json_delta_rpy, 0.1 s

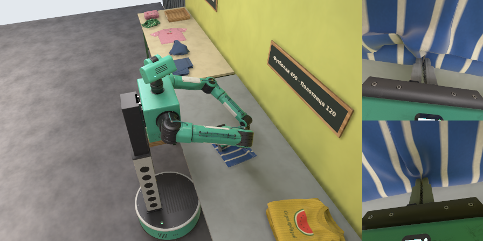R 446 -41 814, 0 0 -100, 16 -99 0, 3. L 641 -7 815, 1 0 -100, -18 98 0, 5. Base. Camera -40 -1236 2297, 13 73 -68, 97 -23 -6

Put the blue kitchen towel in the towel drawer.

{"right": {"position": {"x": 0.5, "y": 0.5, "z": 7.4}, "rotation": {"roll": -0.4, "pitch": 0.1, "yaw": 0.0}, "grip": 0.01}, "left": {"position": {"x": 0.0, "y": -0.2, "z": 6.5}, "rotation": {"roll": 0.0, "pitch": 0.1, "yaw": 0.4}, "grip": 0.00}}
